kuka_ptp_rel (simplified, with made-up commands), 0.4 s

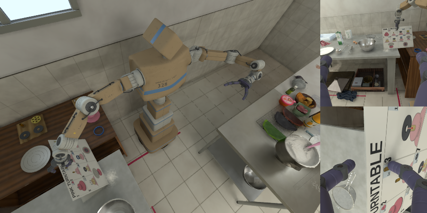R joints -40 110 -16 47 -40 25 -16, 207 -868 248, 2 -42 -91, -4 91 -42, 50, tips 0 -37 145, 0 30 146. L joints 83 60 -61 66 -76 70 121, 436 290 499, 8 -99 -7, -100 -7 -5, 126, tips 0 75 146, 0 -74 147. Torso joints 629. Base. Camera 617 -505 1235, -40 34 -85, 56 83 7

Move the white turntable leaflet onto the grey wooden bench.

R: PTP_REL {A1 -1.12, A2 0.10, A3 0.34, A4 -0.47, A5 0.48, A6 0.23, A7 0.37}
R: GRIP(44.3)
R: SET_thumb({thumb_x 0.0, thumb_y 0.9, thumb_z 0.0})
